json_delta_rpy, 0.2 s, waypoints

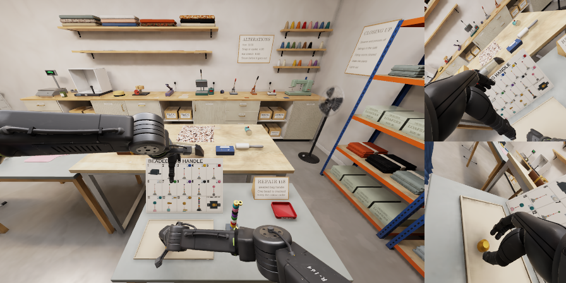R 449 183 46, 0 0 -100, 71 70 0, 33, tips 13 16 105, 20 62 105, 5 62 105, -8 35 50, -18 34 45. L 502 114 424, 0 0 -100, -100 0 0, 81, tips 13 10 103, 18 -89 104, 3 -90 105, -11 -90 102, -24 -88 86. Base. Camera 145 0 736, 86 -2 -51, -2 -100 0

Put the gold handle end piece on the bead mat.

{"right": {"position": {"x": 9.3, "y": -30.2, "z": 50.0}, "rotation": {"roll": -0.1, "pitch": 0.1, "yaw": -7.0}, "grip": 0.42, "thumb": {"thumb_x": 0.1, "thumb_y": -0.6, "thumb_z": 0.0}, "index": {"index_x": 0.0, "index_y": -0.1, "index_z": 0.0}, "middle": {"middle_x": 0.0, "middle_y": 1.0, "middle_z": 0.0}, "ring": {"ring_x": 0.0, "ring_y": -0.8, "ring_z": 4.5}, "little": {"little_x": 1.0, "little_y": -0.5, "little_z": 2.9}}, "left": {"position": {"x": -0.1, "y": -0.2, "z": 0.0}, "rotation": {"roll": 0.1, "pitch": 0.0, "yaw": 0.1}}, "base": {"forward": 0.7, "left": 0.2, "turn_left": 0.0}}
